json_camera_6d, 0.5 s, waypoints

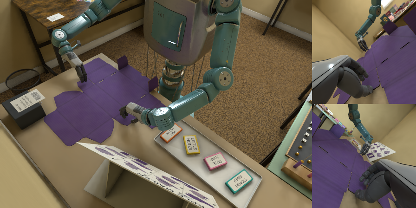R -371 -128 1082, 15 84 53, 60 35 -72, 24, tips 14 26 124, 21 65 125, 4 65 125. L -118 60 947, -38 43 82, 76 66 1, 24, tips 15 -26 125, 21 -65 125, 4 -65 125. Base. Camera 790, 8 -65 -76
{"right": {"position": [-0.371, -0.128, 1.082], "rotation": [0.789, -0.424, 0.446, 0.596, 0.351, -0.722], "gripper": 0.024, "thumb": [0.014, 0.026, 0.124], "index": [0.021, 0.065, 0.125], "middle": [0.004, 0.065, 0.125]}, "left": {"position": [-0.118, 0.060, 0.947], "rotation": [0.531, -0.619, 0.578, 0.755, 0.655, 0.008], "gripper": 0.024, "thumb": [0.015, -0.026, 0.125], "index": [0.021, -0.065, 0.125], "middle": [0.004, -0.065, 0.125]}, "base": [0.000, 0.000, 0.000]}

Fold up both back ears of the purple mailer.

{"right": {"position": [-0.366, -0.135, 1.068], "rotation": [0.788, -0.426, 0.444, 0.595, 0.341, -0.728], "gripper": 0.011, "thumb": [0.016, 0.029, 0.124], "index": [0.021, 0.065, 0.125], "middle": [0.004, 0.064, 0.125]}, "left": {"position": [-0.119, 0.049, 0.938], "rotation": [0.535, -0.619, 0.575, 0.747, 0.664, 0.020], "gripper": 0.010, "thumb": [0.016, -0.029, 0.124], "index": [0.021, -0.065, 0.125], "middle": [0.004, -0.065, 0.125]}, "base": [0.000, 0.000, 0.000]}
